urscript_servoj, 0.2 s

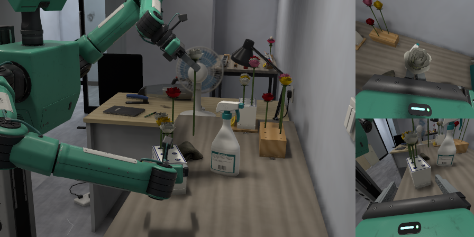R joints 81 53 -100 79 -13 75 -105, 602 -225 137, -24 94 -25, 97 25 2, 110. L joints 134 19 -113 106 -100 78 98, 629 61 388, 72 18 -67, 24 -97 -1, 5. Torso joints 584. Base. Camera 931 -1322 630, -24 93 -29, 97 26 1
servoj([1.4202, 0.9267, -1.7389, 1.3726, -0.2221, 1.3015, -1.8401]) # right
rq_move(0) # right
servoj([2.3417, 0.3383, -1.9719, 1.8449, -1.7514, 1.3677, 1.7141]) # left
rq_move(243) # left
set_torso([0.584])
set_base([0.000, 0.000, 0.0000])

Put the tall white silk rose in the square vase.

servoj([1.4211, 0.9271, -1.7388, 1.3736, -0.2221, 1.3009, -1.8392]) # right
servoj([2.3388, 0.2222, -1.9401, 1.8138, -1.7130, 1.4082, 1.7966]) # left
rq_move(240) # left
set_base([0.000, 0.000, 0.0001])
